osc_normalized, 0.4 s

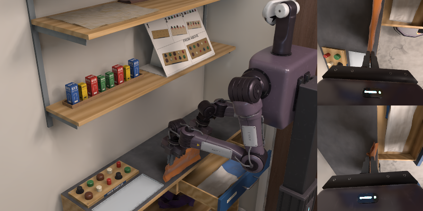R 407 62 931, 18 13 -97, -98 -3 -19, 3. L 403 260 931, 19 0 -98, -98 -2 -19, 2. Base. Camera -543 1366 1966, 60 -66 -45, -74 -67 -1

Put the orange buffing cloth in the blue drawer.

[-0.258, -0.042, -0.007, -0.037, -0.005, 0.001, 1.00, -0.264, -0.047, -0.008, 0.000, 0.000, 0.000, 1.00, 0.000, 0.000, 0.000]
